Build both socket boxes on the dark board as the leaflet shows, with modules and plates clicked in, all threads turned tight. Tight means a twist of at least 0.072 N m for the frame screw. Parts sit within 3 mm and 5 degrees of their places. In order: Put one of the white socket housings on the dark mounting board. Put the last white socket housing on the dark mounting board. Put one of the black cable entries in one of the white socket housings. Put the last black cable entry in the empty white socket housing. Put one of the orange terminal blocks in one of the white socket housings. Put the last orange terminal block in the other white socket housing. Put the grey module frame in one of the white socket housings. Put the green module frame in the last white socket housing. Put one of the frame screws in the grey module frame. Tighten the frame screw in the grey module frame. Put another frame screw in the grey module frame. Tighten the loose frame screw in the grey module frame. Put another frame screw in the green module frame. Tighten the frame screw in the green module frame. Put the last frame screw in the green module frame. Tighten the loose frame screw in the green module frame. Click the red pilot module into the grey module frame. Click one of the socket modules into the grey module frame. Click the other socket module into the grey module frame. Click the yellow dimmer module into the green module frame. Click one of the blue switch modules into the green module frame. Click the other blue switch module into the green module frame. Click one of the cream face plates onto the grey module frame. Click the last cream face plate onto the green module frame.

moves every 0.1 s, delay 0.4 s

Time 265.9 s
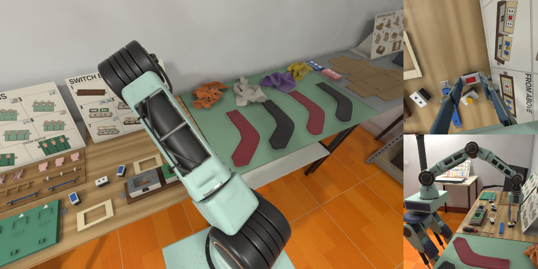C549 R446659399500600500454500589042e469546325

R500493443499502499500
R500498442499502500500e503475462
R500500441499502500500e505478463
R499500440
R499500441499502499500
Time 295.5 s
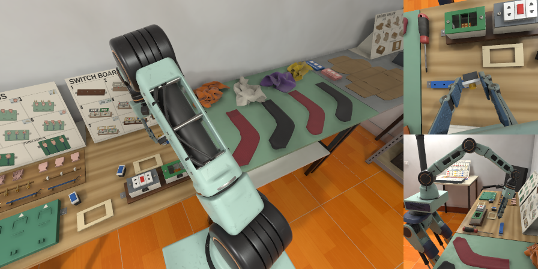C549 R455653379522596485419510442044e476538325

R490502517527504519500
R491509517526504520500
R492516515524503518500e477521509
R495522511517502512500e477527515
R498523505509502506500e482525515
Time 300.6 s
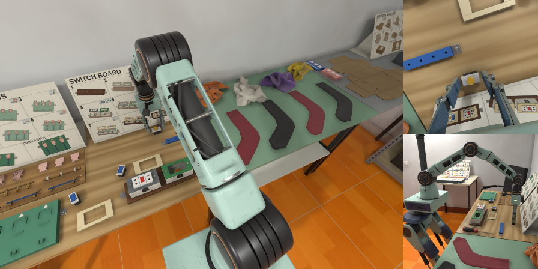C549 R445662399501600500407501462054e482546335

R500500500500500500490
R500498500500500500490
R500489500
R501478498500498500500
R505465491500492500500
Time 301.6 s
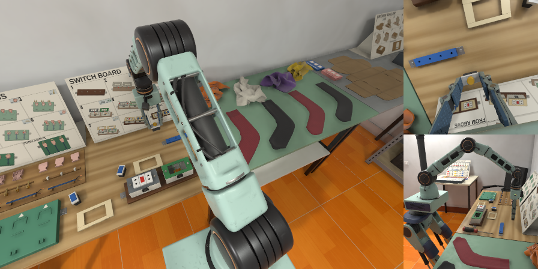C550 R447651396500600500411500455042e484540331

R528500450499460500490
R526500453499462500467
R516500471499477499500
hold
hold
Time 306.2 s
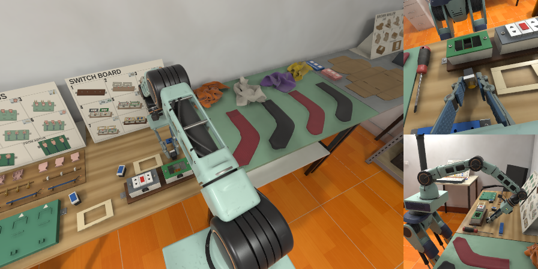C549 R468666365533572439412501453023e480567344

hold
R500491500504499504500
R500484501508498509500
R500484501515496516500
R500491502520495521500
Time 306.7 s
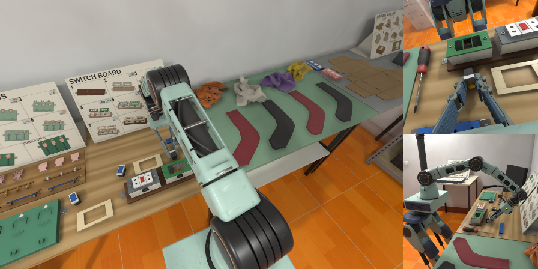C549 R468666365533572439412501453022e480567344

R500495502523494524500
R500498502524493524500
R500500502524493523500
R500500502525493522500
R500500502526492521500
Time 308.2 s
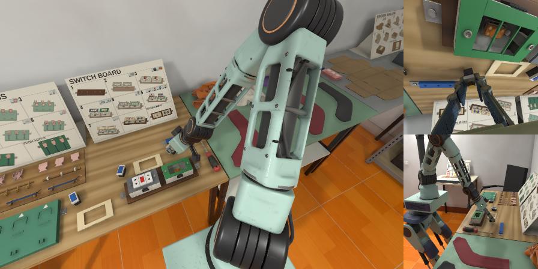C549 R468662367454582536438500421022e538527328

R500503500
R500506500
R500506500
R500505500
R500504500
R500504500
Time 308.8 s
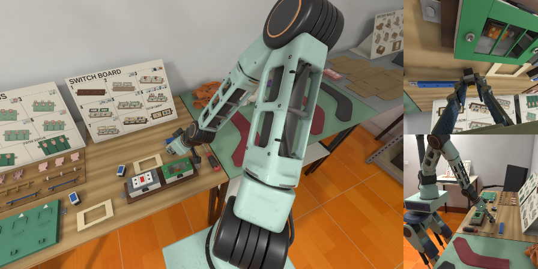C549 R468663367453580537439500421022e541530331

hold
hold
R500502499499500500510
R500502499500500500509
R500501500500500500500
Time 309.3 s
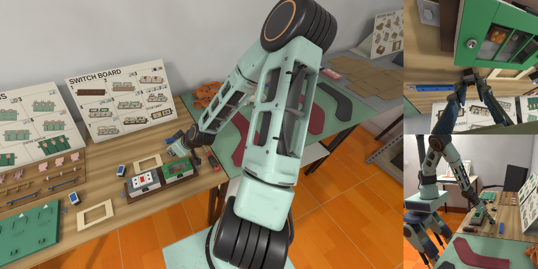C549 R468666367453580537439501421022e541532333

hold
R500493500500500500525
R500483500
R500474500498503500500
R500471500494507500500
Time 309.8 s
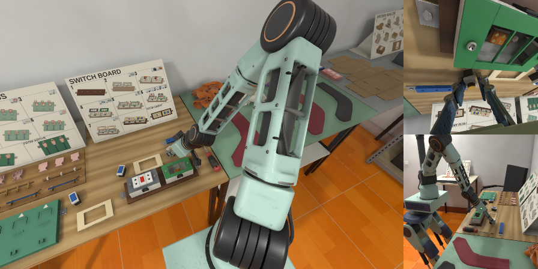C549 R468666367453580537439500421031e542533333

R500476500489513500500
R500485501484520500500
R498493501481525500500
R498498501481526499500
R498499501482527499500
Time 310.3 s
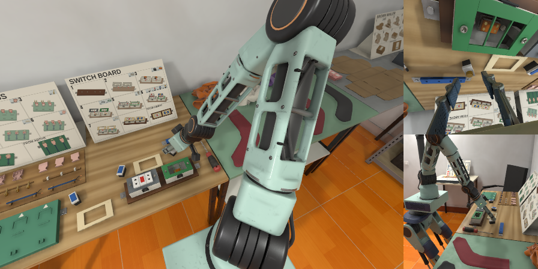C549 R468657367455581536435497424056e540523324

R499499501483528498500e449494485
R500499501484529496500
R500500501485529495500
R499500501487530494500
R500501501488530493500
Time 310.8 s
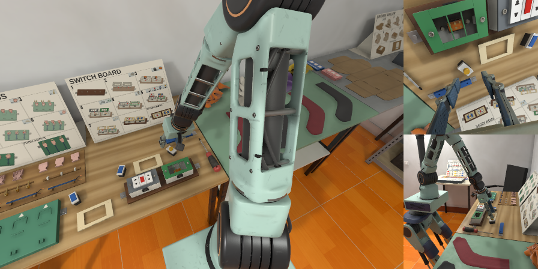C549 R468653367469592524409479464056e518514314

R499502500489530493500
R500504501490530492500
R500507501491526492500
R500512500494519494500
R500511500497511496500
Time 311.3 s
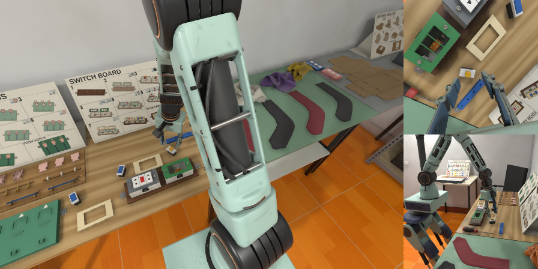C549 R468652368486599511404484523056e495515308

R500506500499505498500
hold
hold
hold
R500505499
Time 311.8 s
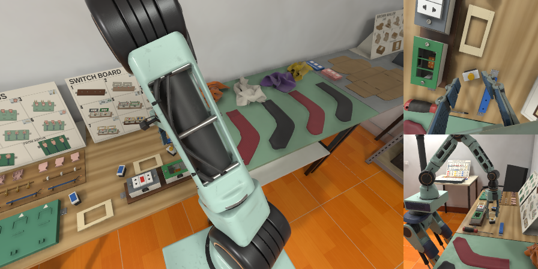C549 R468656368500600499421501561056e481522310

R500511499
R500515500
R500513500
R499508500
hold
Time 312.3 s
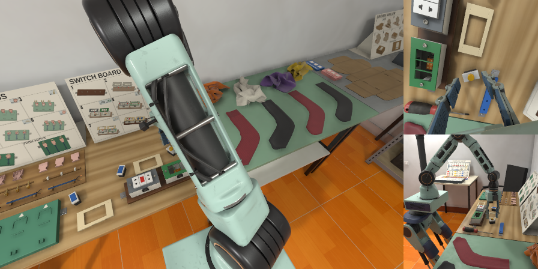C549 R468658368501600500421501562056e481523310

hold
R500500500500499501460
R500500500500499501460
R501500500500500500460
R500500500500500500460
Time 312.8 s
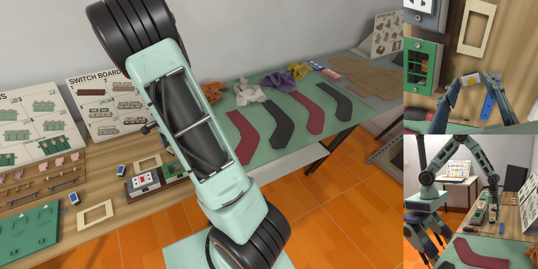C549 R467663368501600500421501562056e479526313

R500500500500500500490
R500500500500500500490
R500500500500500500490
hold
hold
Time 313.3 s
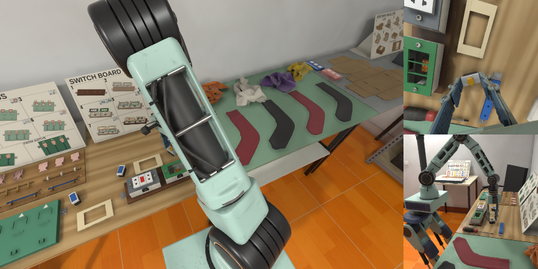C549 R467663368500600499421500561043e480525313

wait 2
R500489500
R501477498500502500500
R503464491500505500500
R506460482500510500500
R511469468500517499500
R515483457499523499500
R516495454499525499500
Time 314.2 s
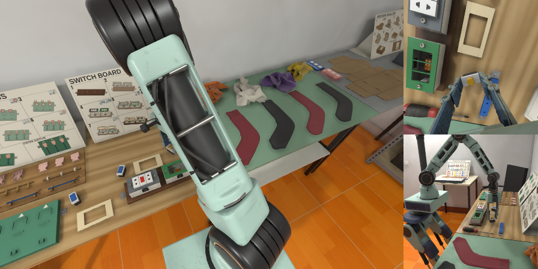C549 R468658368500600500421500562042e481523310

R515501458499523500500
R510506471499516500500
R506508484499509499500
R502506494499504499500
R500502498
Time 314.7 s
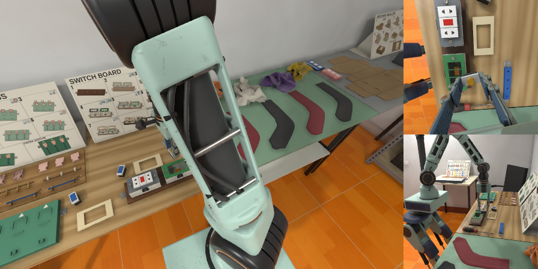C549 R474645348500600500450500586042e491509290

hold
hold
R500504500500499500500
R500508500
R500509500
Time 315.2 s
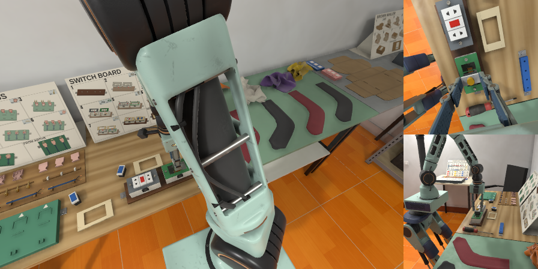C549 R476647342500600500461500592042e491509289

R500507500
R500504500
hold
hold
R500506500
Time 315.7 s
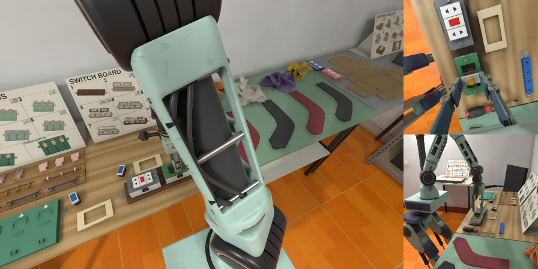C549 R476650342500600500460501592042e490510290

R500512500500500501500
R500514500
R500512500
R500509500
R500511500
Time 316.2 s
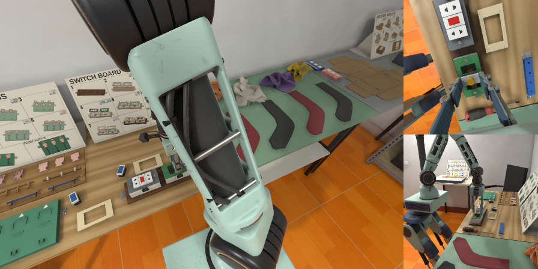C549 R476653342500600500460500592042e489511292

R500512500
R500511500
R500507500
R500502500
R500500500
R500498500
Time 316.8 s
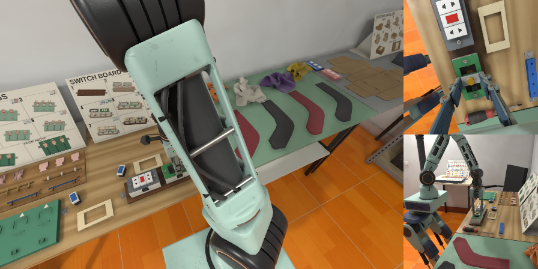C549 R476655342500600500460500592042e486512295

R500497500
hold
hold
hold
R500502500
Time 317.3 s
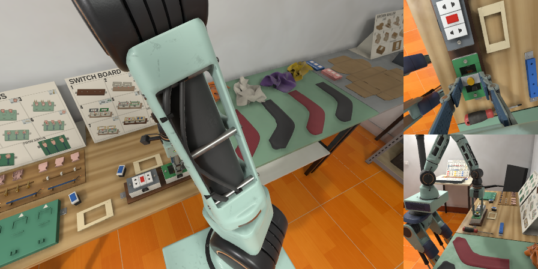C549 R476654341499600500460500592042e488512294

R500504500500499500510
R500503500500499500509
hold
hold
R500499499
R500491499
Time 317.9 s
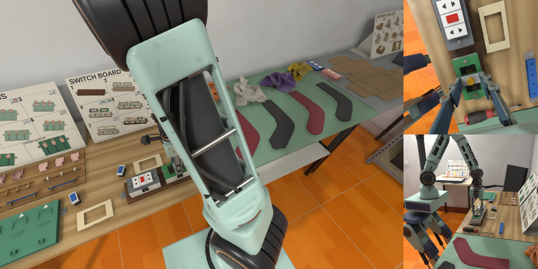C549 R476655342500600500459500591046e487512294

R499482500
R491482498
R480488494500498499504
R464494489500496499500
R451497485500496500500
R443499482500495500500
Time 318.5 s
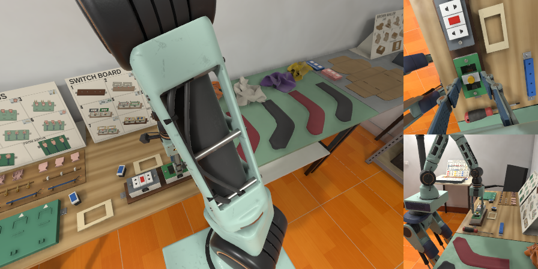C549 R476651341499600500459500591052e490510291

R441500482500495500500
R440500481500495500500
R441500482500495501500
R441500481500494501500
R442500482500494501500
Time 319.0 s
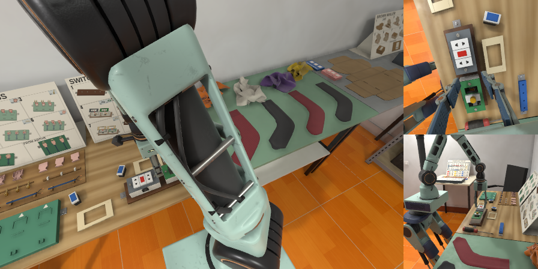C549 R452647334500600500453500588056e481512284

R441500482500495501500
R442500482500495501500
R441500482500495501500
R442502482500495501500
R444509483499495501500
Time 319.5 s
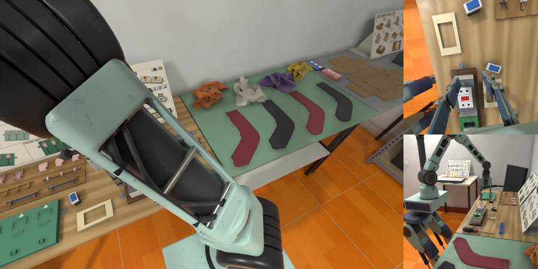C549 R423647326501600500445500583056e469518280

R450518485499496501500
R467524490500497501500
R485525495
R495516499
hold
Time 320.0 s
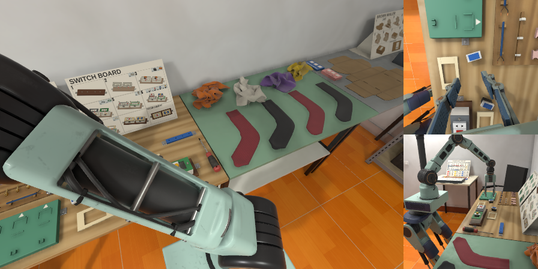C549 R392649316501600500437501578056e454531277

hold
hold
R500509502
R499516503500501500500
R499513502
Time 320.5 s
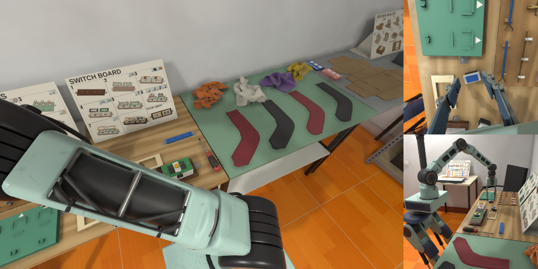C549 R383658313501600500435501576056e447541277

hold
hold
R501500500500500500460
R501500500500500500460
R500500500500500500460
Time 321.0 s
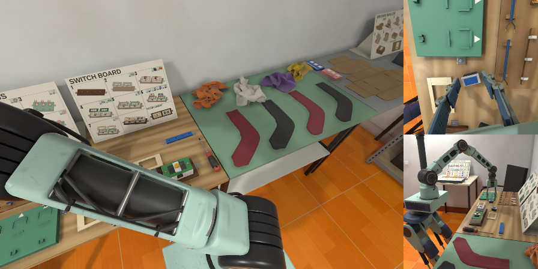C549 R382663314501600500436500577056e446543278

R500500500500500500460
R500500500500500500490
R500500500500500500490
R500500500500500500490
hold
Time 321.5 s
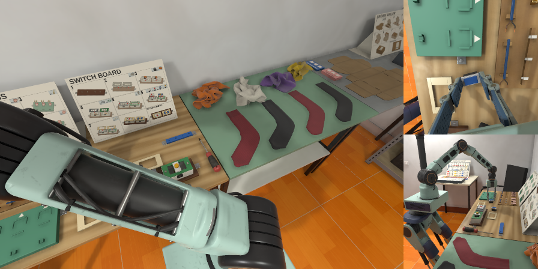C549 R382663314500600500436500577043e445543278

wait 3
R500489501
R503476501
R512463503500501500500
R522458506500502500500
R536466511500503500500
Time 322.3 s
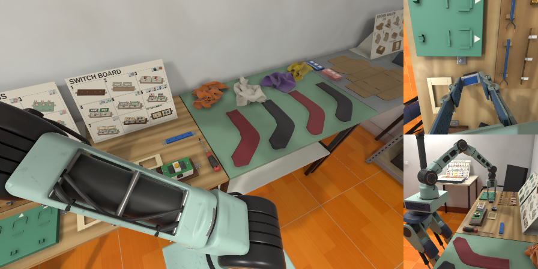C549 R382663314500600500436500577042e446543278

R548480514500504499500
R554491516500505499500
R555497516500505499500
R556500516500505499500
R556500517499506499500
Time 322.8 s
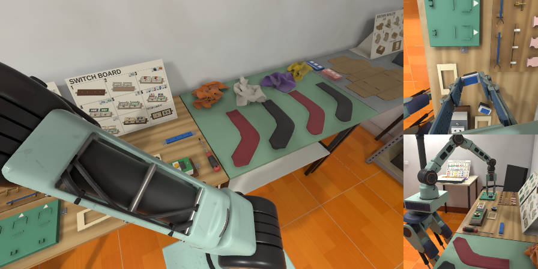C549 R392645317499600500438499578042e456529277

R556500517499506499500
R555500516500505499500
R556500516500505499500
R556500516500505499500
R556501517500505499500
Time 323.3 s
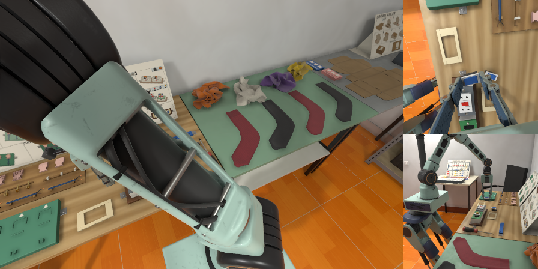C549 R425643326499600500447500585042e475515280

R554501516500505499500
R549502515500504499500
R542504512500504499500
R527508508
R512511504
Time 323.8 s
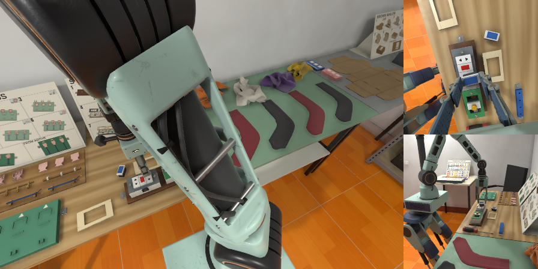C549 R455643335499600500455500589042e488509284

R503508501
hold
hold
hold
hold
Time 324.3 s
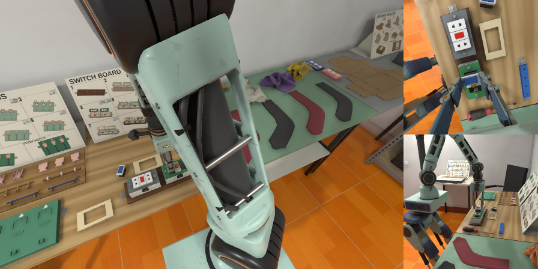C549 R470646339500600499459500591042e491508287

R499500500
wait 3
R500504500
R500507500
R501508500
R501507500
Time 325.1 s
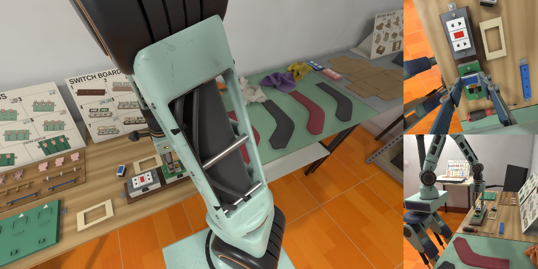C549 R470647339500600500459500591042e490509288

R500504500
hold
R500500500
hold
hold
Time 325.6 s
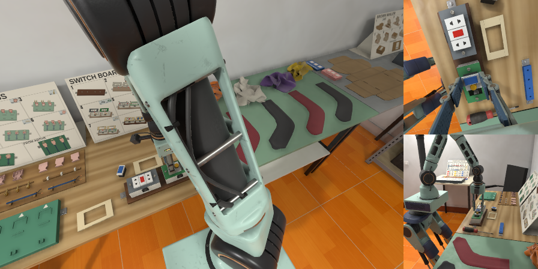C549 R471650339500600500459500591042e488510290

hold
R500506500500500499500
R499512500501500498500
R499515500501500498500
R500512500
R501510500
R500512500
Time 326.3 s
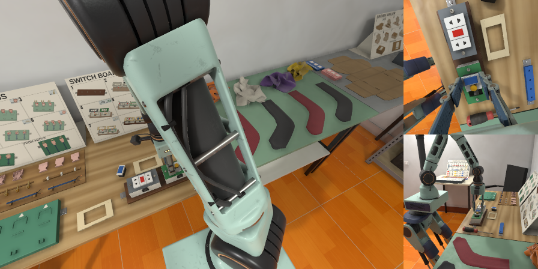C549 R470653339502600500459501591042e486511291

hold
R500511500
R500507500
R500503500
R500500500
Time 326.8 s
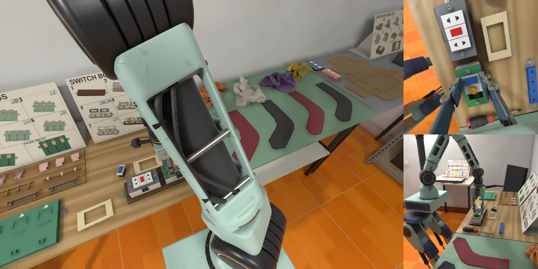C549 R470655340502600500459500591042e484513293

R500498500
hold
hold
hold
hold
